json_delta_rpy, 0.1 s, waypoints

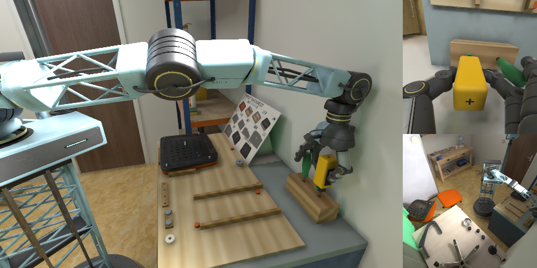R 743 657 175, 0 0 -100, -79 62 0, 35, tips 0 -31 175, 30 97 175, 0 27 177, -30 95 176. Base. Camera 798 -8 588, -60 68 -43, 77 64 -5

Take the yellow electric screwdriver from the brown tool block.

{"arm": {"position": {"x": -0.6, "y": -0.6, "z": 9.9}, "rotation": {"roll": 0.1, "pitch": 0.0, "yaw": 0.0}, "grip": 0.13, "thumb": {"thumb_x": 0.0, "thumb_y": 33.0, "thumb_z": -13.6}, "index": {"index_x": 0.0, "index_y": -1.6, "index_z": 0.8}, "middle": {"middle_x": 0.0, "middle_y": -48.0, "middle_z": -26.0}, "ring": {"ring_x": 0.0, "ring_y": -0.2, "ring_z": 0.1}}, "base": {"forward": 0.8, "left": 0.1, "turn_left": 0.0}}
